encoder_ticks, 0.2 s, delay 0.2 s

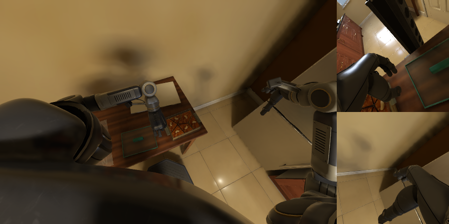R joints 55 58 -54 116 41 -99 32, 491 -259 415, 8 0 -100, 99 -6 8, 96, tips 15 -12 123, 21 106 124, 4 106 125, -13 107 122, -28 104 102. L joints 62 60 -101 105 94 -91 -95, 283 161 220, 0 0 -100, 78 63 0, 33, tips 15 -24 124, 24 -71 125, 6 -71 125, -10 -40 65, -21 -39 59. Torso joints 683. Base. Head 20 60. Camera 96 23 798, 47 17 -87, 34 -94 0
2679,2708,1430,3364,2509,922,2411,96,15,-12,123,21,106,124,4,106,125,-13,107,122,-28,104,102,2759,2726,895,3248,3122,1009,968,33,15,-24,124,24,-71,125,6,-71,125,-10,-40,65,-21,-39,59,683,0,0,2048,2276,2730

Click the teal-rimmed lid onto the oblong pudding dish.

2678,2709,1430,3363,2509,922,2412,96,15,-12,123,21,106,124,4,106,125,-13,107,122,-28,104,102,2973,2765,797,3321,3103,978,840,35,15,-22,124,23,-71,125,6,-71,125,-10,-40,66,-21,-39,59,683,0,0,2048,2277,2730
